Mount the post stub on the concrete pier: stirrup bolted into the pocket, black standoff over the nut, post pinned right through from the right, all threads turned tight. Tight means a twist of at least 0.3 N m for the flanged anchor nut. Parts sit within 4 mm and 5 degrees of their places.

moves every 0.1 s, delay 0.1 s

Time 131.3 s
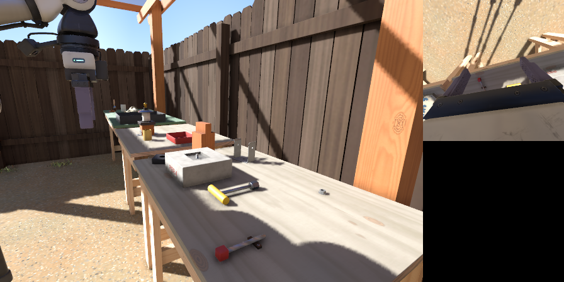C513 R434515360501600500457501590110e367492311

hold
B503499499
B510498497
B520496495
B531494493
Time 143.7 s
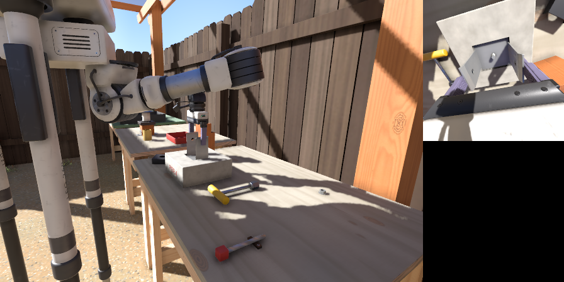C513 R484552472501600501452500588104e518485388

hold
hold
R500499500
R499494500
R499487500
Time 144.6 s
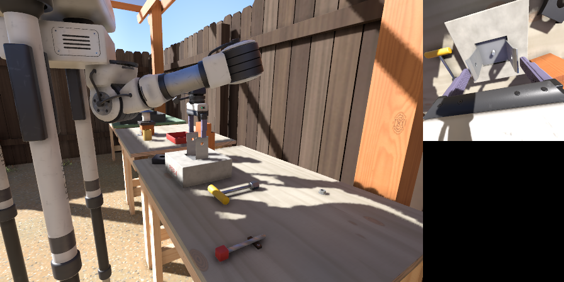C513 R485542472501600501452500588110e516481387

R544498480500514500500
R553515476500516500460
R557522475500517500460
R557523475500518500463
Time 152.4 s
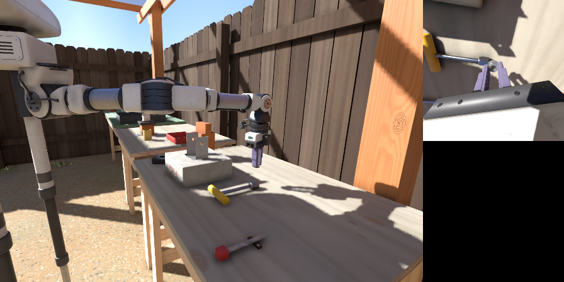C513 R542567442501600501566499575018e462504400

R497476502
R492467504
R483463509500499500500
R472465515500497501500
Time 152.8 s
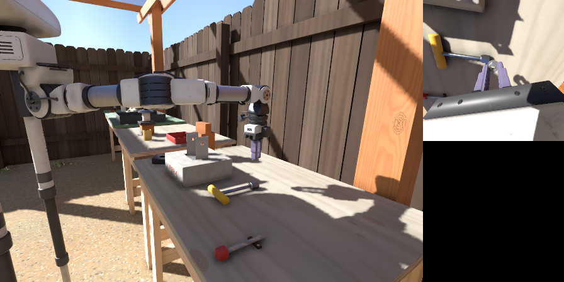C513 R541558443501600501566499575018e461499398

R460472522500496501500
R451478527500496501500
R446483529500496501500
R445484530500496501500
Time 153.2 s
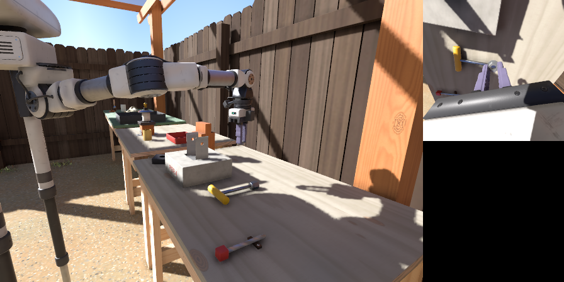C513 R525546451501600500562499579018e457490390

R445485531500495501500
R446487531500495501500
R448496529500496501500
R451508527500496501500
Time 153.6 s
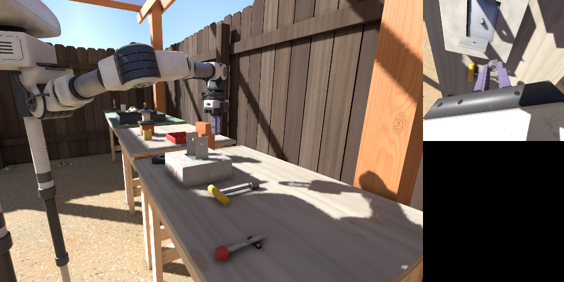C513 R502539463501600500556499583018e454484385

R463524521
R475536514500498501500
R487541507
R494539503
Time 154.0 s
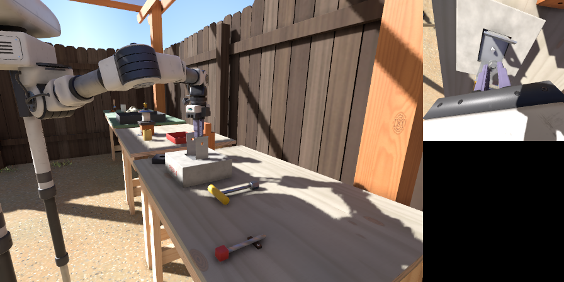C513 R485548471501600499553500585018e455486386

R498529501
R499518501
R500508500
hold
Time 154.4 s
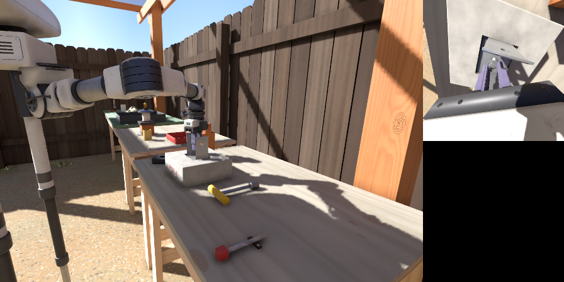C513 R484560472500600499553500585018e456492386

hold
R500500500
hold
R501502500501499500500
R502505500
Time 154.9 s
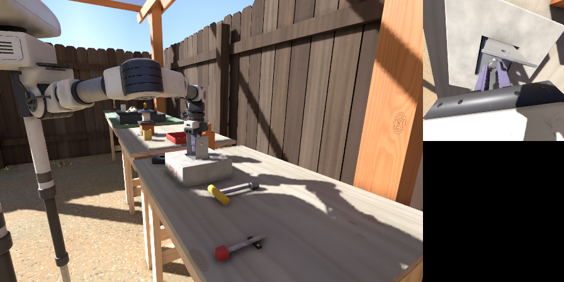C513 R484561472500600500553500585018e456493386

R502506500
R501506501500500499500
R500507501
R500507500
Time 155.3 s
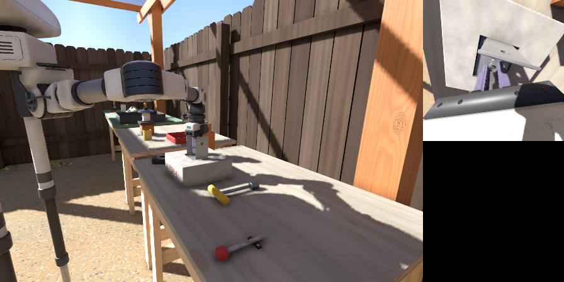C513 R484564472501600500552499585018e456494386

R500506500
R500504500
R500502500
hold
hold
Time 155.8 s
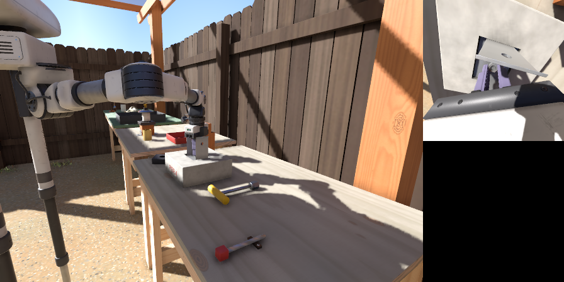C513 R484566472501600501552499585018e457495386

R500502499500517500500
R500502499499536500500
R500501499499548500500
R500501499500552500500
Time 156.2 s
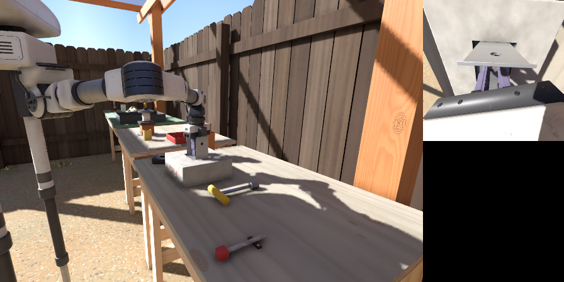C513 R484566472501600500577499564018e456494386

R500501499500551500500
R500501499499545500500
R500501500499527500500
R501501500500510500500
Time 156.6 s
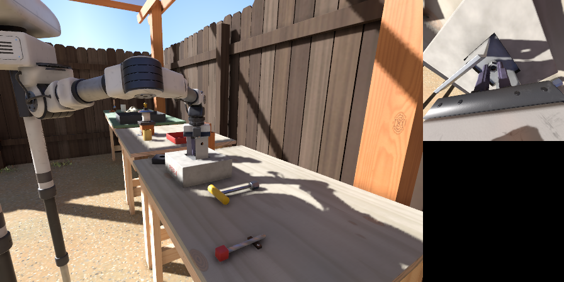C513 R484566472501600500600499501018e456492387

hold
hold
R500500500
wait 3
R500500500500500500514
hold
hold
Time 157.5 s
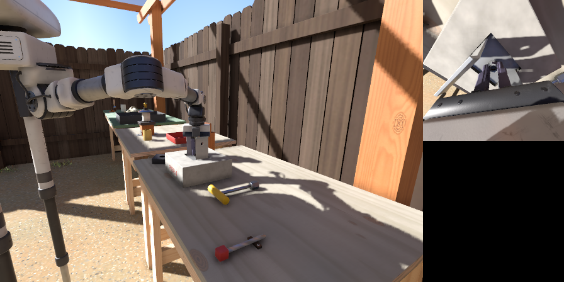C513 R484566472501600500600499497018e456491387

hold
hold
hold
R500498500
R501493500
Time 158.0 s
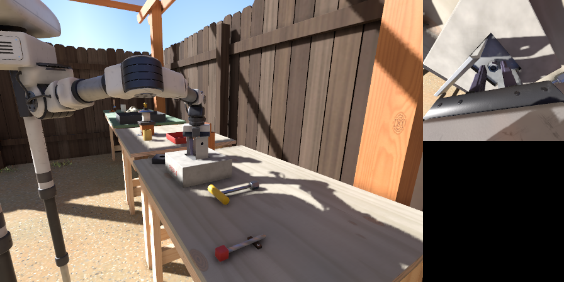C513 R484566472501600500600499498032e456491387

R501484499
R501471499
R500460500
R501455500
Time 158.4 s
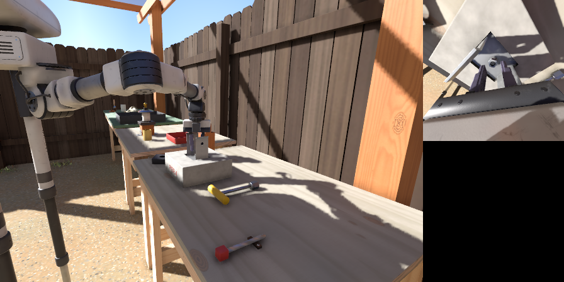C513 R484559471501600500600499498032e455488386

R503456496501503499512
R509460487505508497500
R516470477510514494500
R522488469513519491500
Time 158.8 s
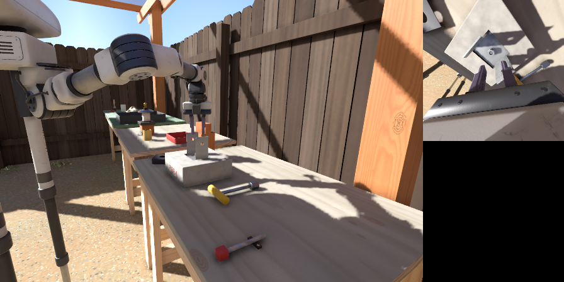C513 R486541469503600503600497492041e451479383

R525503465515522490500
R526511463516523490500
R527512461516524489500
R527513461516524489500
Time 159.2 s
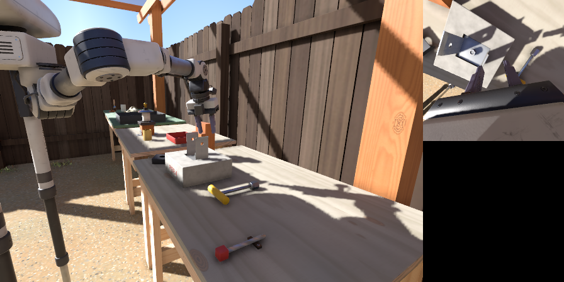C513 R497539455520596521592490461044e441483364

R526514461516523489500
R526516461516523489500
R526519461515523490500
R524527463514521491500e475539479
